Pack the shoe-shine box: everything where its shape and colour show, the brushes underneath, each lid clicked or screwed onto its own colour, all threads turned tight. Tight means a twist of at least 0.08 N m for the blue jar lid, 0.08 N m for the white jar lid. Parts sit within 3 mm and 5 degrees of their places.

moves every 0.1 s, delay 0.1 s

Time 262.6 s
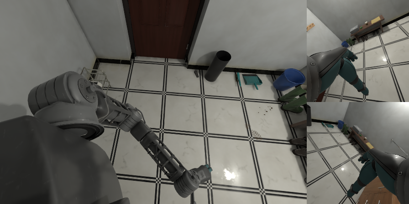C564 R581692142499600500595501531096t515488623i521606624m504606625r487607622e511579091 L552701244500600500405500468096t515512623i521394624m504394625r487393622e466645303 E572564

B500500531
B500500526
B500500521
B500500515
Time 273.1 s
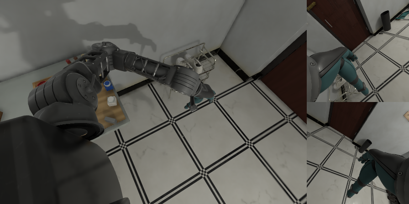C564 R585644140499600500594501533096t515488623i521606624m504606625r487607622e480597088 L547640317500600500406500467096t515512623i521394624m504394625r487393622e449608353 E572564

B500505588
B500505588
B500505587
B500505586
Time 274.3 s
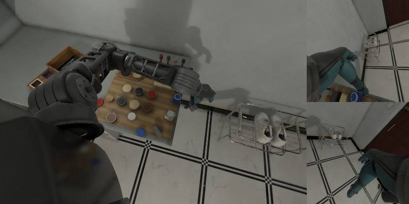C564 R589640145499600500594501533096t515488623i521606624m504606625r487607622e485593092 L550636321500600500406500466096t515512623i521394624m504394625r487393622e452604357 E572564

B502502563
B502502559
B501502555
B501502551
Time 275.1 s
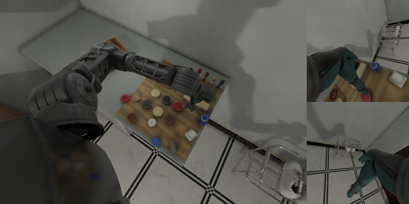C564 R586644141499600500595501532096t515488623i521606624m504606625r487607622e482597090 L550640317500600500405500468096t515512623i521394624m504394625r487393622e450608355 E572564

B500500525
B501500519
B501500514
B500500509
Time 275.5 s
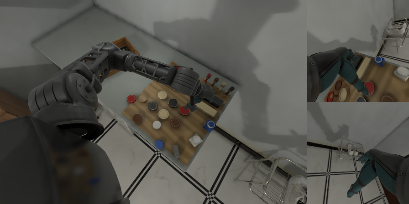C564 R580643140499600500595501530096t515488623i521606624m504606625r487607622e477596092 L546639318500600500405500469096t515512623i521394624m504394625r487393622e446607356 E572564

hold
hold
hold
hold
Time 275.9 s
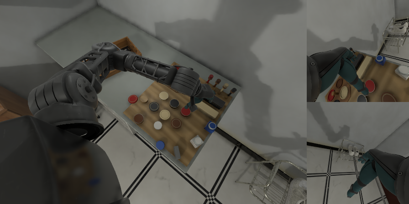C564 R580643140499600500595501530096t515488623i521606624m504606625r487607622e477596092 L546639317500600500405500469096t515512623i521394624m504394625r487393622e446607356 E572564

hold
hold
hold
hold
Li499500500m500508500r500502501
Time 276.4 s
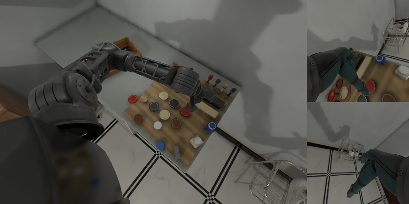C564 R580643140499600500595501530096t515488623i521606624m504606625r487607622e477596092 L546639317500600500405500469096t515512623i521394624m504394625r487393622e446607356 E572564

Li497500500m500530494r500525500
Li495500500m501553474r501555484
Li495500500m502552453r502560458
Lm502532456r503540445
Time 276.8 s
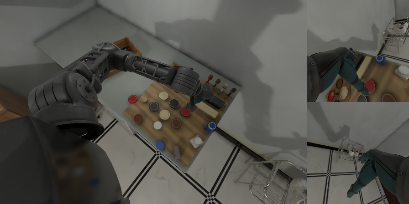C564 R580643140499600500595501530096t515488623i521606624m504606625r487607622e477596092 L546639317500600500405500469081t515512623i517395624m505437611r488434616e446607356 E572564

Lr502513463
Lr501502483
Lr500500495
hold
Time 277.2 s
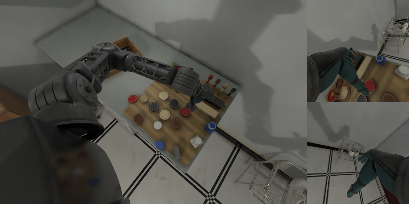C564 R580643140499600500595501530096t515488623i521606624m504606625r487607622e477596092 L546639317500600500405500469072t515512623i515395624m506457575r490460568e446607356 E572564

hold
hold
L506501503499495501500t500492502i500514502
L513503506498490502500t500488502i500517502
L520505509498486502500t500488501i500516501
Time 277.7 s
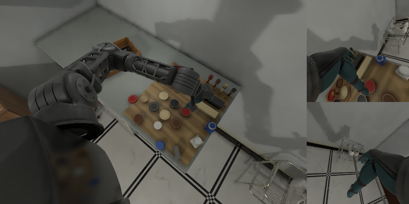C564 R580643140499600500595501530096t515488623i521606624m504606625r487607622e477596092 L548640318499600499406498465065t515509624i515402625m506457575r490460566e449610355 E572564

L523506511498483502500t500489500i500509500
L524506511498481503500t500491500i500504500
L524506511498481504500t500497500i500504500
L524509512498481504500t500484500i501519499m500500497r500500498
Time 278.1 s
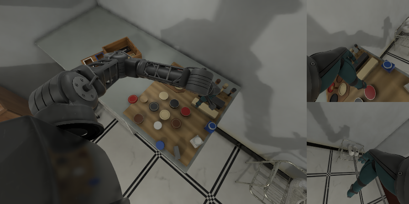C564 R580643140499600500595501530096t515488623i521606624m504606625r487607622e477596092 L556642322496600496416494445046t515496625i515414626m506457575r490460566e458615350 E572564

L523515512498481503500t500498500i500501500m500500499r500501500
L517529508499486502500t500498500i500496500r500500501
L510542505500492502500t500504499m500500502r500500501
L504541502m500500501
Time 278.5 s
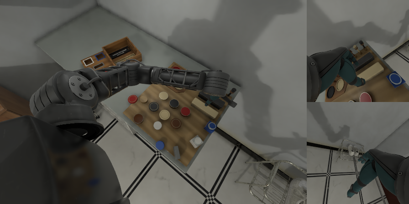C564 R580643140499600500595501530096t515488623i521606624m504606625r487607622e477596092 L565649326493599491433488426036t515489625i515419626m506457573r490460566e469620343 E572564

L501530500500499500500
L500515501
hold
L500500500
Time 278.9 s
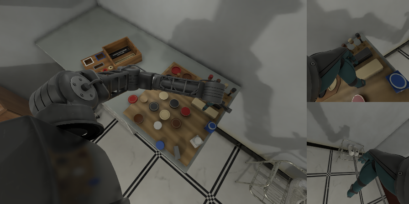C564 R580643140499600500595501530096t515488623i521606624m504606625r487607622e477596092 L566662327492599491436487424040t515491624i515415626m506457574r490460566e468624341 E572564

hold
L500501499t500498500
L500508500t500493500i500505500m500500499r500500499
L501516500t500498501i500502500m500499500r500500499e498501499
L501520500t500494500i500506500m500500499e498502499
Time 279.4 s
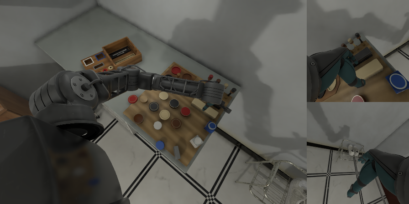C564 R580643140499600500595501530096t515488623i521606624m504606625r487607622e477596092 L567663327492599491436488424038t515489624i515416626m506457574r490460566e468624340 E572564

L501519500t500502500i500499500m500500501r500500501
L500516500499499500500t500502500r500500501
L500512500
L500507500
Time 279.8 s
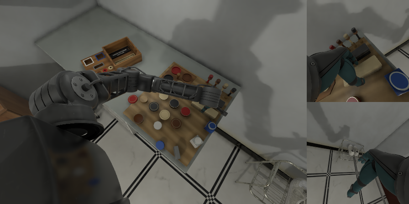C564 R580643140499600500595501530096t515488623i521606624m504606625r487607622e477596092 L567671327492599490436487424035t515487624i515418626m506457574r490460566e467625339 E572564

hold
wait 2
Lt500495500i500504500
hold
Li500504500
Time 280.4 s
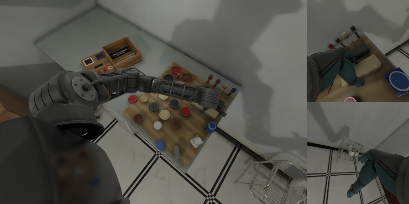C564 R580643140499600500595501530096t515488623i521606624m504606625r487607622e477596092 L567673327492599490437487424036t515488625i515418626m506457575r490460566e467626339 E572564

Lt500496500i500505500
Lt500496500i500505500
Li500506500
Lt500500499i500501500
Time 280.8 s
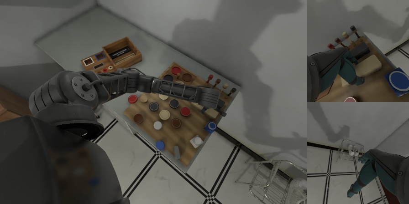C564 R580643140499600500595501530096t515488623i521606624m504606625r487607622e477596092 L567673327492599490437487424028t515483625i515424626m506457575r490460566e467626339 E572564

Lt500493499i500508499m500500499r500500499
Lt501485497i501515497m500500497r500500497
Lt501479496i502521495
L500492501m500500497r500500497
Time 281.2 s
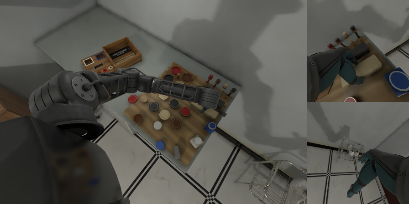C564 R580643140499600500595501530096t515488623i521606624m504606625r487607622e477596092 L567673327492599490437487424025t515481624i515426626m506457573r490460564e467626339 E572564

L500479502t502479496i503521495m500500497r500500497
L498465507501498500500m500500497
L494456514501495500500m500500497r500500497
L489456524500491500500m500500497r500500497
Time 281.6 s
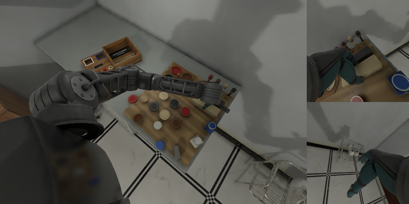C564 R580643140499600500595501530096t515488623i521606624m504606625r487607622e477596092 L566663329492599491438488422025t515481624i516426626m506457569r490460561e467624341 E572564

L483464535500486500500e492485516
L479475543501483501500t501479495m500500497r500499497
L477485548501482501500
L476493549501481501500m500500497
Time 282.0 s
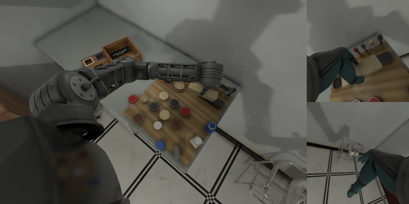C564 R580643140499600500595501530096t515488623i521606624m504606625r487607622e477596092 L559649344494599490456488411025t515481624i516426626m506456566r490459558e464618347 E572564

L474498549501481501500m500499498r500499499
L471500548501481501500
L468500546501482501500e477488511
L466500545501482501500
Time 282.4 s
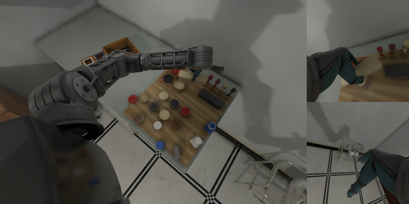C564 R580643140499600500595501530096t515488623i521606624m504606625r487607622e477596092 L547648365496599489483489402025t515481624i516426626m506456563r490458556e456615351 E572564

L464500544501483500500
L462500542501484500500
L460500539501485501500
L458500538500485501500
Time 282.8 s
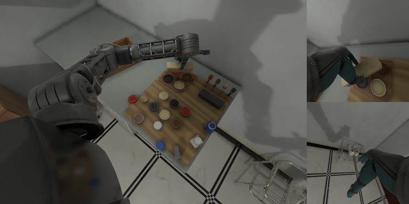C564 R580643140499600500595501530096t515488623i521606624m504606625r487607622e477596092 L531648383499599490507490401025t515480624i516426626m506456563r490458556e445609355 E572564

L457500536500486500500e470483505
L455500533500487500500e468482503
L453500530500487500500
L451500528500488500500
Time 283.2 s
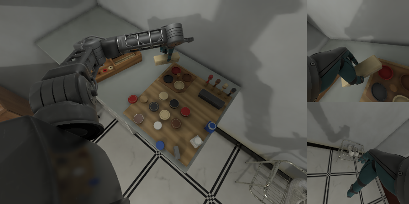C564 R580643140499600500595501530096t515488623i521606624m504606625r487607622e477596092 L513648398501599489527489404025t515480624i516426626m506456563r490458556e432603357 E572564

L450500526500490500500
L448500523500491500500t503480496m500499499r500499499
L447500521501491500500
L446500518500492500500
